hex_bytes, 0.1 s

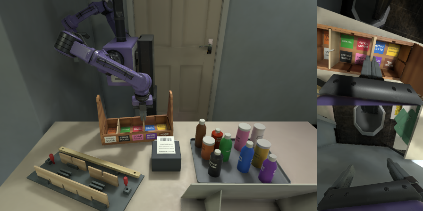R -530 346 1262, 0 100 0, 24 0 -97, 94. L -83 539 844, -2 99 15, 99 0 12, 5. Base. Camera 640, 0 49 87, 100 1 0

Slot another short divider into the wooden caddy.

8008008008008008000007ED7FF870800800800FFF800800800
